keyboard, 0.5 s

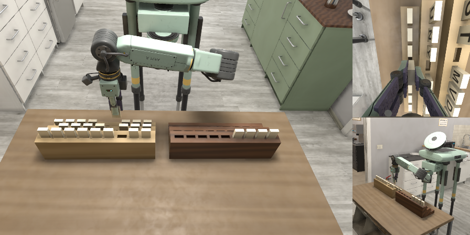R -170 609 580, 0 100 0, 4 0 -100, 11. Base. Camera 742, 5 74 67, 100 -7 0

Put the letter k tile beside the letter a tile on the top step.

> d103 r29 s22 x11
